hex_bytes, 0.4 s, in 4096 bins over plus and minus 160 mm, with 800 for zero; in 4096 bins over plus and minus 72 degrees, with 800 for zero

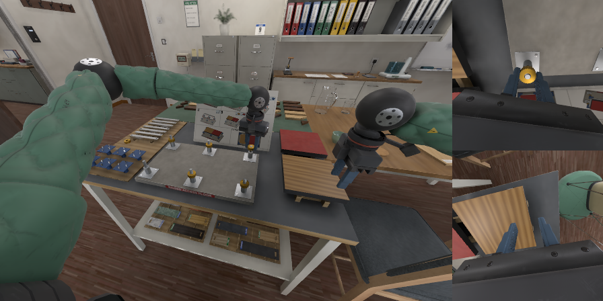R 332 332 307, 0 100 0, -23 0 -97, 42. L 111 385 549, 0 100 0, -87 0 50, 29. Base. Camera 454, 0 60 80, 100 0 0

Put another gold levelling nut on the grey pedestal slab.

8008008008008008009E67FF7FE8827FC7FC806D12800800800
